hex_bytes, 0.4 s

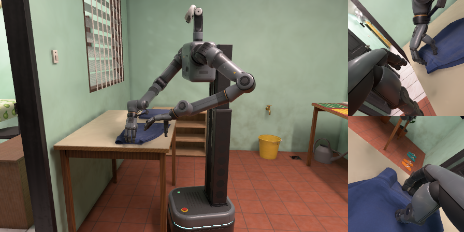R -252 501 1467, 0 100 -1, -6 -1 -100, 43, tips 16 16 123, 26 76 125, 6 76 124, -15 75 121. L -100 416 1364, -33 94 5, 93 33 -15, 96, tips 17 13 122, 29 -105 124, 6 -108 124, -18 -107 121. Base. Camera 520, 0 23 97, 100 0 0

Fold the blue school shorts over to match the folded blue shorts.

8047C3800800800800A9D8098337FD7FA7C38018007CD7FF8137AA801800800800800800800000800800800800800800800800800800800800800800800
